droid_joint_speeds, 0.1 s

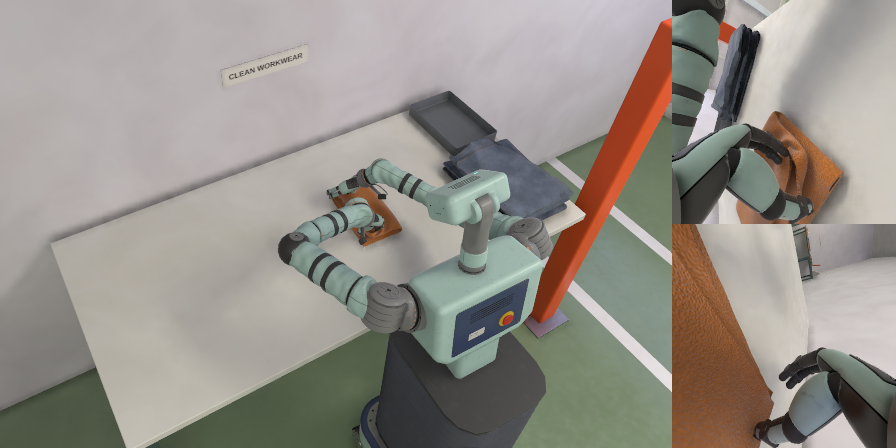R joints 69 13 -27 46 79 -56 -60, 708 -3 39, 53 6 -85, 10 99 13, 52, tips 13 7 104, 18 72 105, 3 71 105. L joints 88 43 -85 100 83 -46 -5, 514 -4 42, 38 8 -92, 3 99 10, 52, tips 12 -7 104, 18 -72 105, 4 -72 105. Torso joints 213. Base. Camera -558 770 1554, 57 -34 -75, -49 -87 3

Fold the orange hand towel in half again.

[0.00, 0.00, 0.00, 0.00, 0.00, 0.00, 0.00, 0.34, 0.000, 0.000, 0.000, 0.000, 0.000, 0.000, 0.000, 0.000, 0.000, 0.02, 0.04, 0.01, 0.04, 0.04, -0.01, -0.01, 0.35, 0.000, 0.000, 0.000, 0.000, 0.000, 0.000, 0.000, 0.000, 0.000, 0.000, 0.000, 0.000, 0.00]
